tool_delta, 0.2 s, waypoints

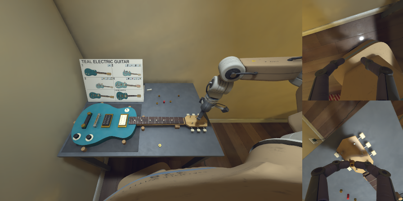R 285 505 320, 0 100 0, -63 0 -78, 9, tips 0 -14 130, 0 11 130. L -321 916 -164, 0 100 0, 22 0 98, 40, tips 0 28 146, 0 -28 147. Base. Head -20 49. Camera 1346, 0 75 66, 100 0 0

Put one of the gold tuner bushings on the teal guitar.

R491503501500494500491t500503498i500496498 L500500500500500500501t500500500i500500500 B500500500
